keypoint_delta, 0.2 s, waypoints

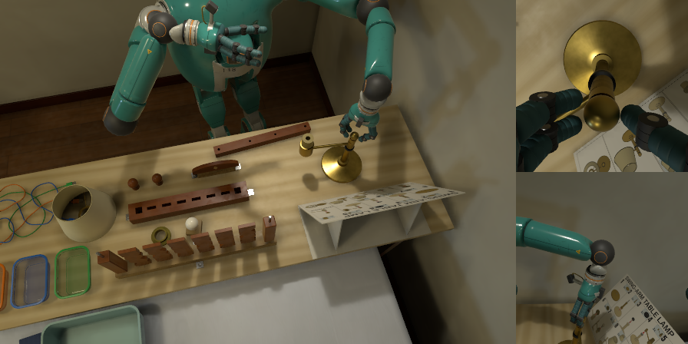R 1 672 667, 99 7 -14, -11 -32 -94, 126, tips 0 -75 146, 12 74 147, -12 74 147. L 310 999 606, 0 100 0, 85 1 -53, 29, tips 0 23 145, 12 -23 146, -12 -23 147. Base. Camera 1217, 0 90 43, 100 0 0

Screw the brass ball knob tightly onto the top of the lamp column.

R500500500 L500500501503500523497500475t500500500i500501500m500500500 B500500500
